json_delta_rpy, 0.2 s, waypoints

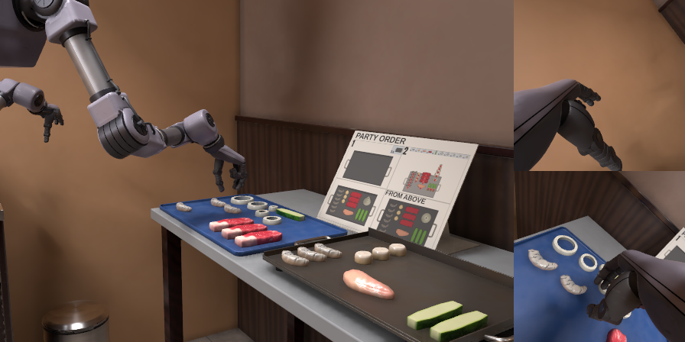R 431 -485 947, 0 0 -100, 82 -58 0, 36, tips 15 21 124, 23 72 125, 5 72 126, -11 40 66, -27 38 60. L 513 236 1088, 39 28 -88, -86 -23 -45, 96, tips 15 12 123, 26 -105 124, 5 -106 125, -16 -106 122, -40 -102 103. Base. Camera -969 -1056 1261, 93 32 -17, 33 -95 0

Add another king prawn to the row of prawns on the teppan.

{"right": {"position": {"x": 0.1, "y": 55.0, "z": 0.0}, "rotation": {"roll": 0.0, "pitch": 0.0, "yaw": -2.0}, "thumb": {"thumb_x": 0.1, "thumb_y": -0.1, "thumb_z": 0.0}, "index": {"index_x": -0.3, "index_y": 0.1, "index_z": 0.0}, "middle": {"middle_x": 0.0, "middle_y": 0.1, "middle_z": 0.0}, "ring": {"ring_x": -0.2, "ring_y": -0.5, "ring_z": -0.5}, "little": {"little_x": 0.0, "little_y": 0.0, "little_z": 0.1}}, "left": {"position": {"x": 0.1, "y": 0.3, "z": 0.1}}, "base": {"forward": -0.2, "left": 0.0, "turn_left": 0.0}}
